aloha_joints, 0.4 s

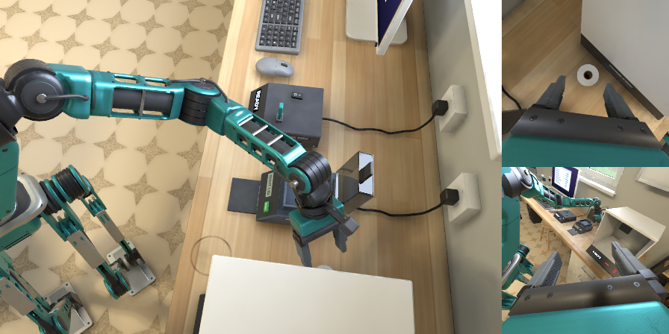R joints 35 38 -2 129 -69 81 -46, 340 -105 371, 5 95 -29, 91 8 41, 94. L joints 29 58 -10 76 -115 74 -17, 536 512 117, 50 -9 -86, -18 -98 -1, 72. Torso joints 167. Camera 632 230 954, -36 30 -88, 61 79 2
[0.508, 1.004, -0.170, 1.330, -2.010, 1.298, -0.303, 0.77, 0.607, 0.665, -0.033, 2.243, -1.204, 1.409, -0.809, 1.00, 0.167]

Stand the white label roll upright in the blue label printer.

[0.556, 0.906, -0.243, 1.196, -2.068, 1.205, -0.356, 0.77, 0.607, 0.665, -0.033, 2.243, -1.204, 1.409, -0.809, 1.00, 0.167]
